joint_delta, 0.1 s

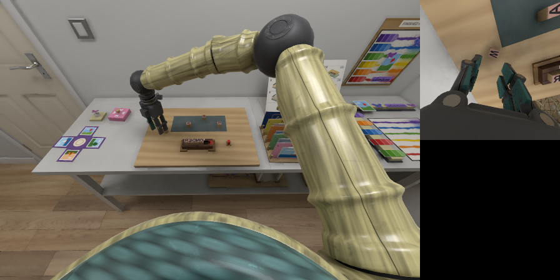R joints 114 -17 66 79 -60 -67 104, 601 403 81, 1 -2 -100, -34 -94 1, 44. Torso joints 554. Camera 126 20 601, 65 17 -74, 25 -97 0

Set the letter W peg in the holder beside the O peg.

R495501494494499503492500
